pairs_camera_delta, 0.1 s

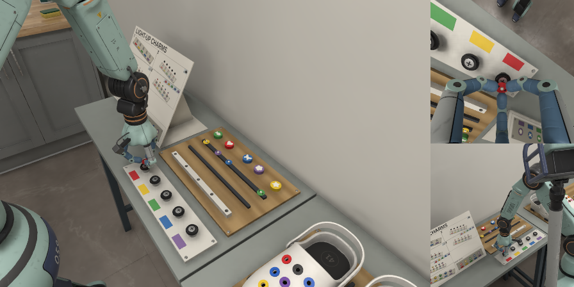R -206 53 908, 2 78 62, -59 -49 63, 15, tips 0 -16 132, 14 8 132, -13 7 132. Base. Camera 640, -2 -78 -63

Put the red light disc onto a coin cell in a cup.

position x=-2 y=+9 z=+5 rotation rx=+0.0 ry=-0.2 rz=-0.1 grip=-15 thumb thumb_x=+0 thumb_y=+5 thumb_z=-3 index index_x=-7 index_y=-4 index_z=-4 middle middle_x=+5 middle_y=-4 middle_z=-3
